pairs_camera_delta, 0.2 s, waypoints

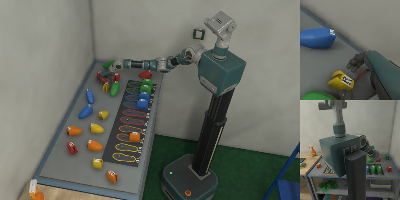R -335 -129 2215, -6 73 68, -98 -19 11, 50, tips 15 15 124, 24 79 126, 6 79 125, -10 40 66, -22 39 60. Base. Camera 1519, 7 -73 -68

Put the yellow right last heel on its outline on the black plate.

position x=-1 y=+20 z=+19 rotation rx=+0.1 ry=-0.1 rz=+0.0 grip=-7 thumb thumb_x=+0 thumb_y=+6 thumb_z=+0 index index_x=+0 index_y=-6 index_z=+0 middle middle_x=+0 middle_y=-6 middle_z=+0 ring ring_x=+0 ring_y=+0 ring_z=-1 little little_x=+0 little_y=+0 little_z=-1 | base forward=+0 left=+0 turn_left=+0.0
